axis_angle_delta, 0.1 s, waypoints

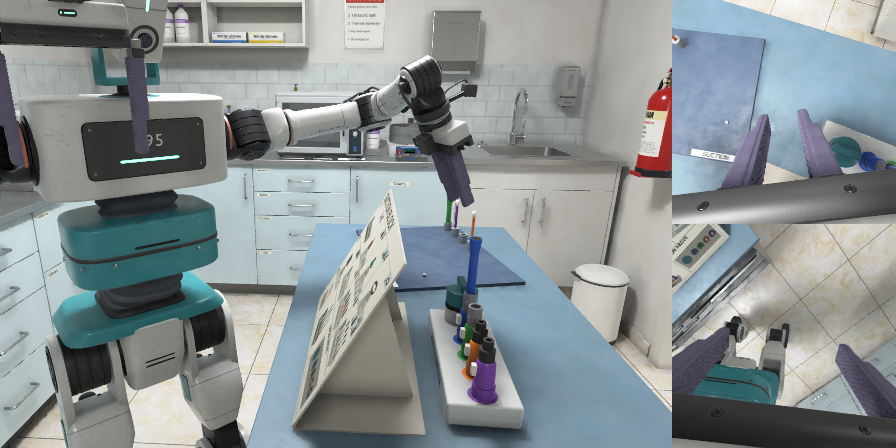R 345 -140 405, 0 0 -100, 0 -100 0, 128. L 411 527 257, 11 42 -90, 97 -24 0, 33. Base. Camera 1002 -264 495, -75 59 -30, 62 79 1

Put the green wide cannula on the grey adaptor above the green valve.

right position: 0.1 -0.1 0.0; rotation: -0.84 -0.54 -0.06 0.1
left position: -1.9 2.0 -0.5; rotation: 0.02 0.02 -1.00 2.1
base: 0.0 0.0 0.0
